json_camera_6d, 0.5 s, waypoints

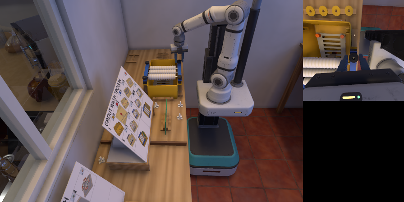R 193 -282 1466, 9 74 67, 99 -10 -2, 34. Base. Camera 964, -8 -74 -67
{"arm": {"position": [0.193, -0.282, 1.466], "rotation": [-0.050, -0.664, 0.746, 0.995, -0.099, -0.022], "gripper": 0.034}, "base": [0.000, 0.000, 0.000]}

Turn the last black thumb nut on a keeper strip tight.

{"arm": {"position": [0.193, -0.282, 1.466], "rotation": [-0.092, -0.661, 0.745, 0.992, -0.128, 0.008], "gripper": 0.000}, "base": [0.000, 0.000, 0.000]}
